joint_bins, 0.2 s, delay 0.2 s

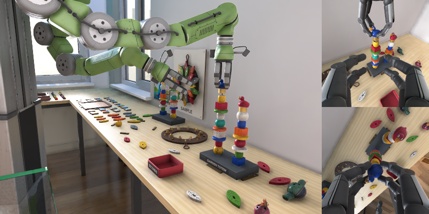R joints -20 59 20 32 123 143 -100, 660 14 1075, 1 0 -100, -44 -90 0, 17, tips 19 -16 145, 18 18 146, -18 12 144, -18 -17 145. L joints -31 -67 96 77 137 60 -76, 524 34 1066, 86 -11 -49, -13 -99 0, 42, tips 18 29 147, 18 -29 147, -18 -29 147, -18 29 147. Torso joints 751. Base. Camera 325 -881 1191, 10 97 -22, 99 -11 1

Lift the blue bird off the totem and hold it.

128 128 131 126 126 131 126 6 128 128 128 128 129 128 128 128 128 128 128 128 128 127 128 125 128 124 132 87 128 128 128 128 128 128 128 128 128 128 128 128 133 128 128 128
